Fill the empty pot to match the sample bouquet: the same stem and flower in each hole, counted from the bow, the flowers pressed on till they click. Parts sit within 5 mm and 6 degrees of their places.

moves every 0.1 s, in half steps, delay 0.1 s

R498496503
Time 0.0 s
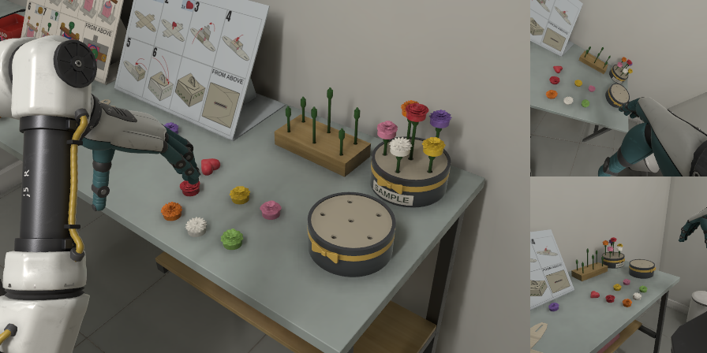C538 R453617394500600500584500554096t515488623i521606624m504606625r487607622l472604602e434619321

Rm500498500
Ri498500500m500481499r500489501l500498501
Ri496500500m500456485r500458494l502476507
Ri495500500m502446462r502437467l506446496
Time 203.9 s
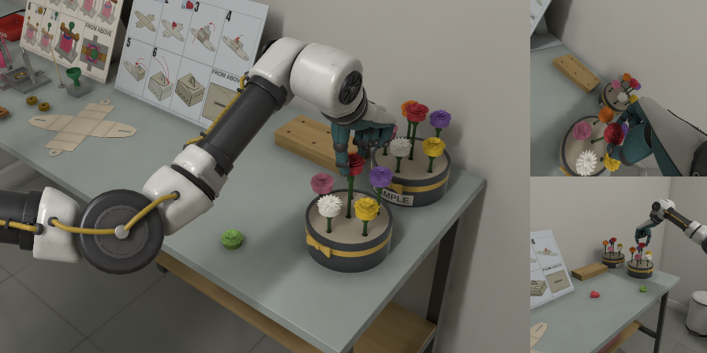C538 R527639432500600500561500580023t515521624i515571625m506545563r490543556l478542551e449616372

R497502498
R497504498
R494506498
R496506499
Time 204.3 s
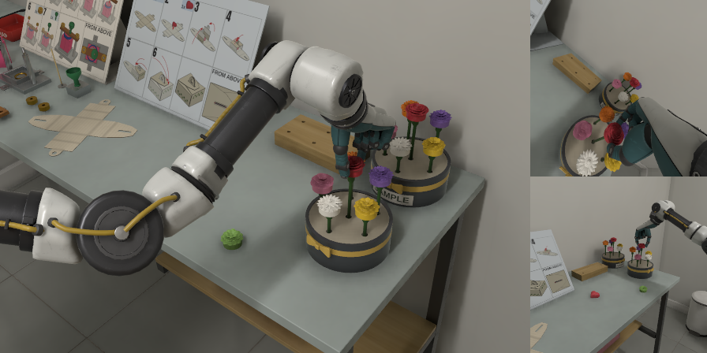C538 R527640432500600500561500580023t515521624i515571625m506545563r490543556l478542551e449617371

R497496498
hold
hold
hold
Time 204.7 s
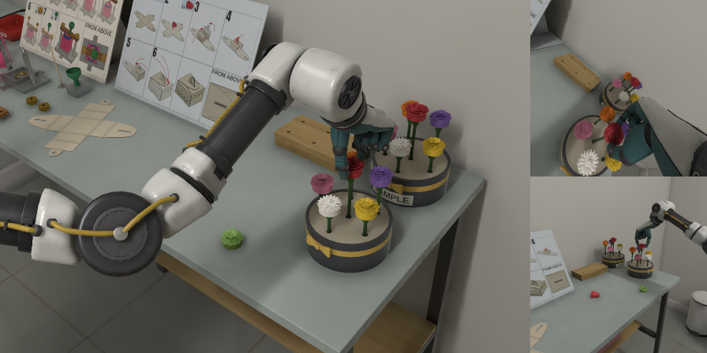C538 R527641432500600500561500580023t515521624i515571625m506545563r490543556l478542551e449617371

hold
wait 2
R496494499t501510498i502490498
Rt500504499i500496499
R496490499t500499500i500501500
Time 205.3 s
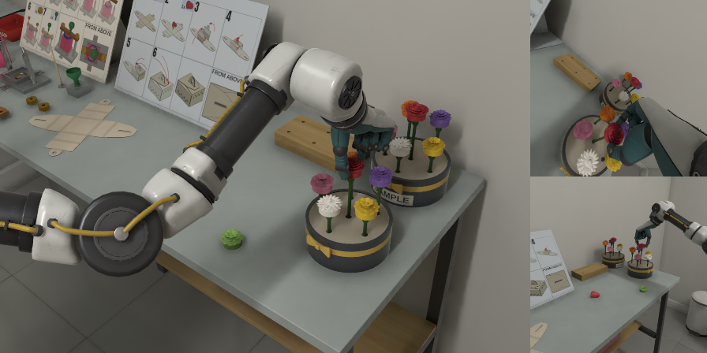C538 R527641432500600500561500580023t515521624i515571625m506545563r490543556l478542551e449617371

R497484498t500497500i500503500
R495472497t500497500i500503500
R494468498
R494474498i500502500m500499504r500498502l500499501
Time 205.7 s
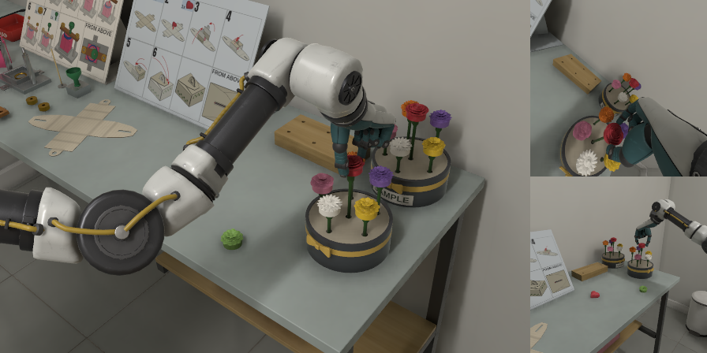C538 R527638432500600500561500580027t514518624i515574625m506545563r490543556l478542551e449616372

Rm500499506r500499504l500498505
Rm500500506r500497505l500499504
Rm500500506r500499506l501499506
Rm500499505
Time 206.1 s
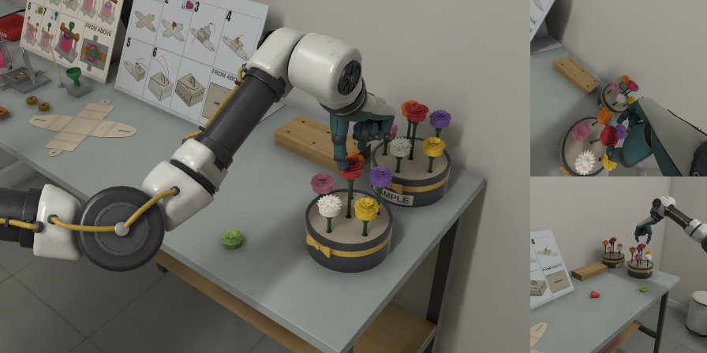C538 R527635432500600500561500580028t514517624i515576625m506544568r490541560l478540554e450615372

Rt501500500m500499504r500501503l501499504
R496496499r500500502l500500502
Rr500500502l500500501
Rt500512500i500489500m500500501
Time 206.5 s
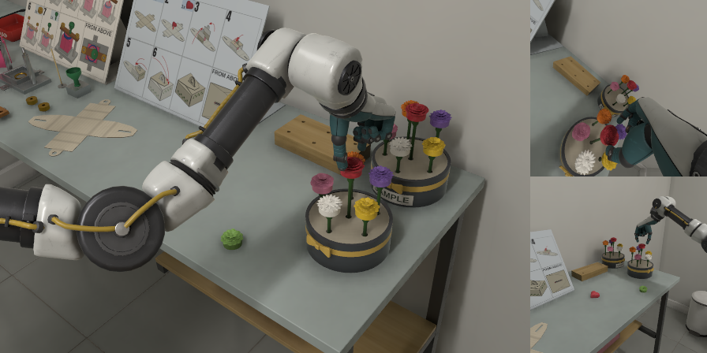C538 R527636432500600500561500580028t515517624i515576625m506543574r490540565l479539559e450615372

R496498499t500509499i501491499m500500499r499500500
Rt500503500i500497500m500500501
Rt500503500i500496500
R497496498t500502501i500497501m500500501
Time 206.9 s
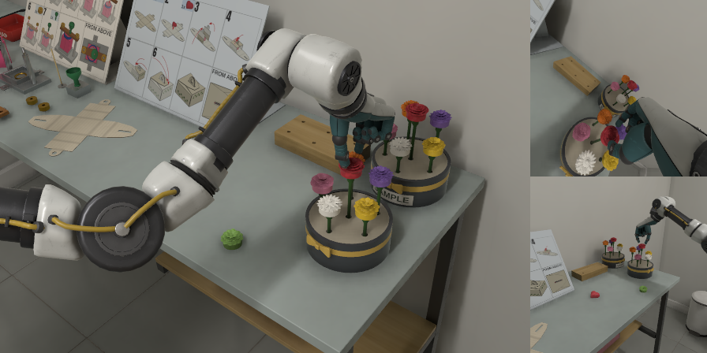C538 R527636432500600500561500580017t515524624i515569625m506543574r490540566l479539559e450615372

Rt500503500i500496500r500500501
Rt500506498i500493498r501500500
Rt501519495i502481494m500500497r500500498l500500498
Rt500504499i500496499m500500499r500500499l501500500
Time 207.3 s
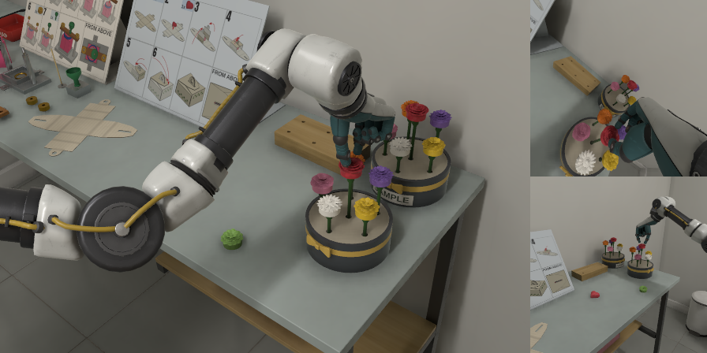C538 R527636432500600500561500580007t515530623i516561624m506543574r490540566l479539559e450615372

Rt501507498i501494498m500500498r500500498l500500498
R497498498t499490503i498512503m500500502r500500502l500500501
hold
R496498499
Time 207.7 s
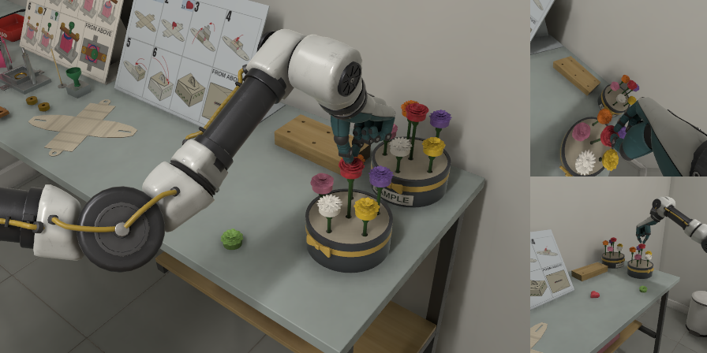C538 R527636432500600500561500580003t515534623i516559624m506543573r490540565l479539559e450615372

R496498499
R496500499
R497500498
R497502498
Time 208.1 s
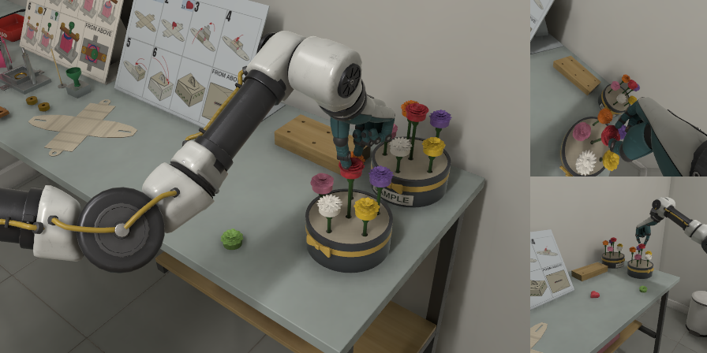C538 R527637432500600500561500580010t515529624i515565625m506543575r490540566l478539559e449615372

R497502498
R496504499
R496506499
R496508499
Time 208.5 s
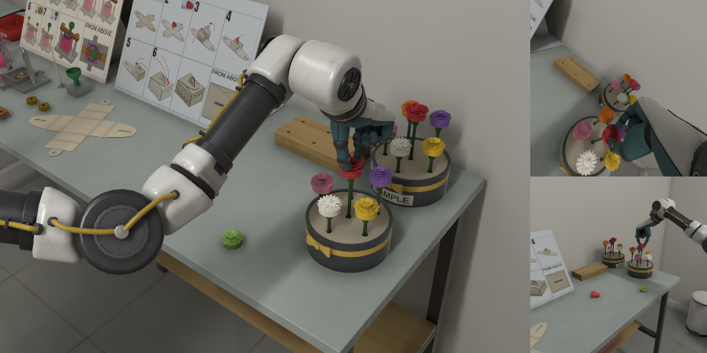C538 R527638432500600500561500580010t515529624i515565625m506543575r490540566l478539559e449616371

R497510498
R497514498
R498496499
Rt501500500
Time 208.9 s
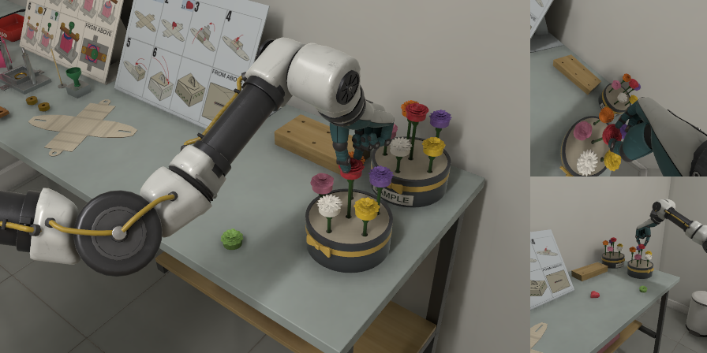C538 R527638432500600500561499580010t515529624i515565625m506543575r490540566l478539559e449616371

R497496500
hold
hold
hold
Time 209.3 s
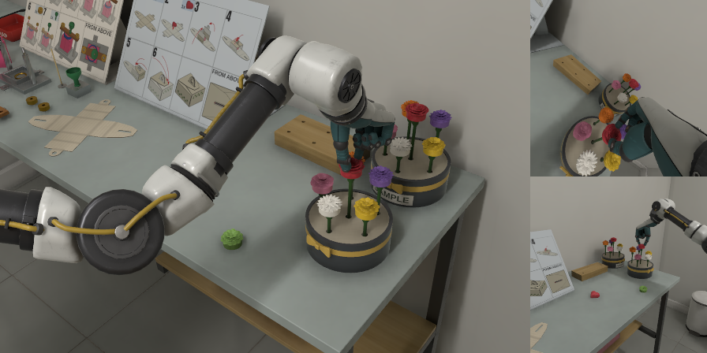C538 R527638432500600500561500580011t515529624i515565625m506543575r490540566l478539559e449616371

hold
hold
R496468499t500486500i500513501
R492440501t500476499i501524500
R464424516t499480500i500519500
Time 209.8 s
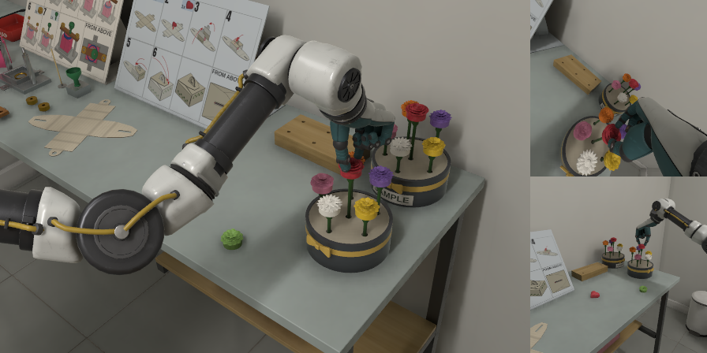C538 R527637432500600500561500580015t515526625i515568626m506543575r490540566l478539559e449616372

R432432530t500492500i500507499
R409440541
R403450546t500502500
R406458546
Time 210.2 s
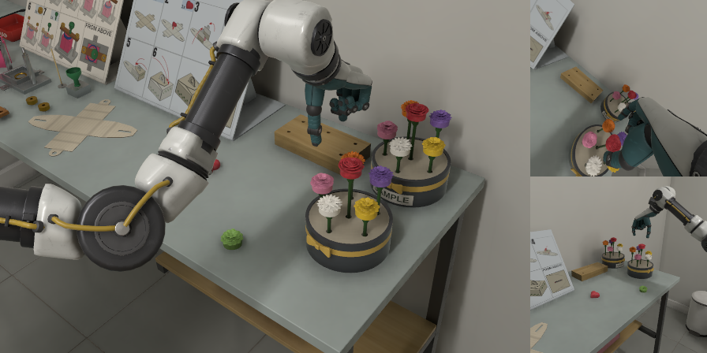C538 R516623437500600500561500580041t515508624i515585625m506543575r490540566l478539559e450615372

R417466541
R439482530
R463500518
R483508507
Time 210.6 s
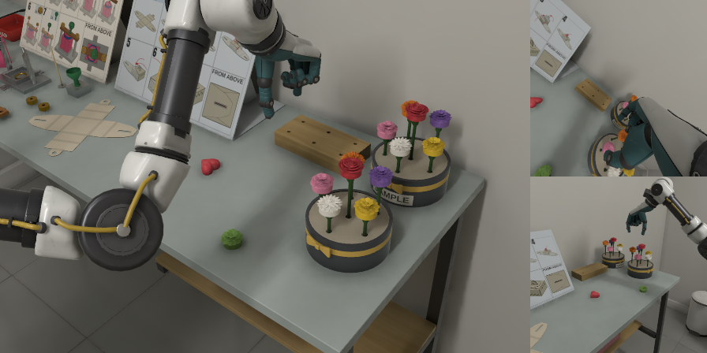C538 R500617445500600500561500579040t515509624i515585625m506543575r490540566l478539559e448619376

hold
hold
hold
hold
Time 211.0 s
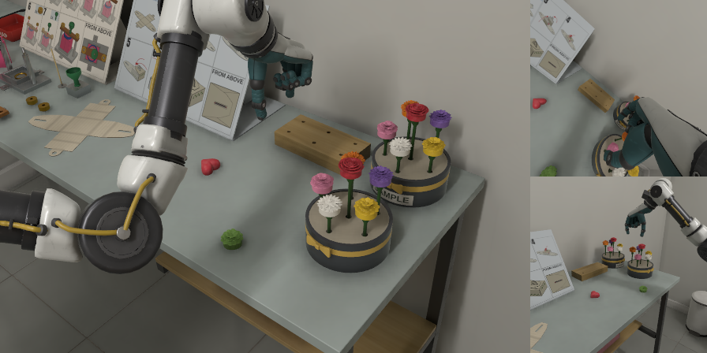C538 R498619446500600500561500579040t515509624i515585625m506543575r490540566l478539559e447620376

hold
hold
hold
hold
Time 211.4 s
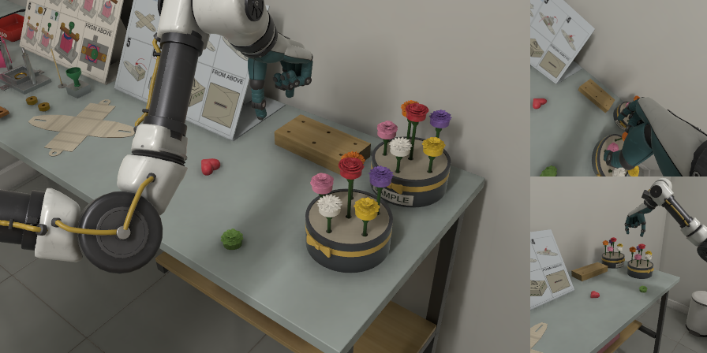C538 R498619447500600500561500580040t515509624i515585625m506543575r490540566l478539559e447620376

hold
hold
hold
hold
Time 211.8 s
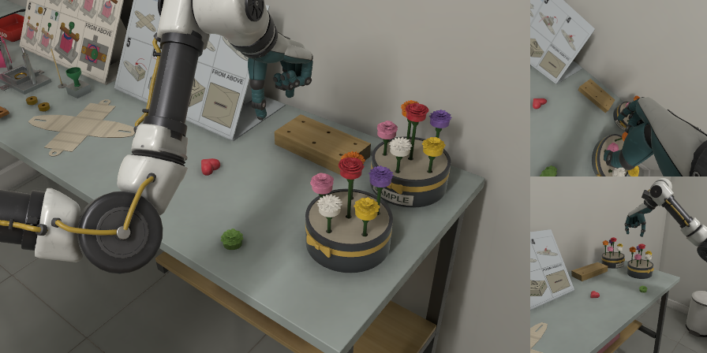C538 R498619447500600500561500580040t515509624i515585625m506543575r490540566l478539559e447620376

done
